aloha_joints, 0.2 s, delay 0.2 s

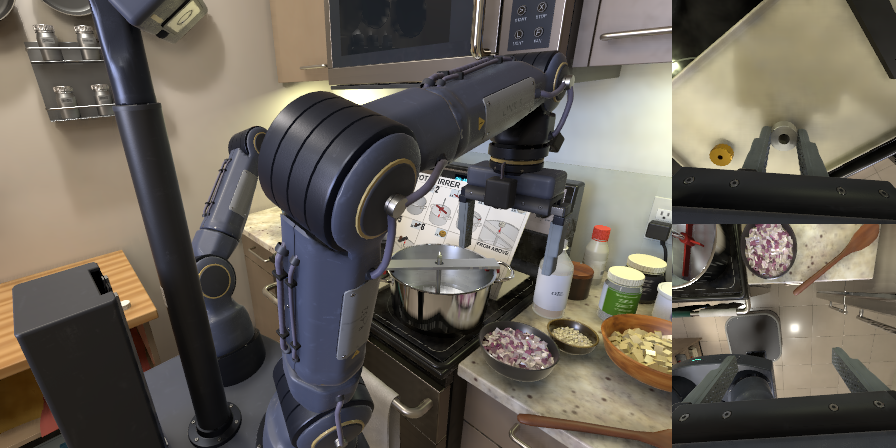R joints 18 -7 22 89 -18 98 1, 331 -297 344, 0 0 -100, 0 -100 0, 110. L joints 7 40 -6 84 -20 54 -42, 531 312 29, 0 0 -100, -67 -74 0, 29. Torso joints 570. Base. Camera -145 -499 585, 59 71 -37, 75 -65 -5
[0.114, 0.703, -0.106, 1.461, -0.343, 0.938, -0.729, 0.26, 0.312, -0.122, 0.380, 1.556, -0.306, 1.716, 0.023, 1.00, 0.570, 0.000, 0.000, 0.000]

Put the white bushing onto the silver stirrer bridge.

[0.057, 0.652, -0.097, 1.448, -0.340, 1.020, -0.697, 0.00, 0.313, -0.122, 0.380, 1.556, -0.306, 1.716, 0.023, 1.00, 0.570, 0.000, 0.000, 0.000]
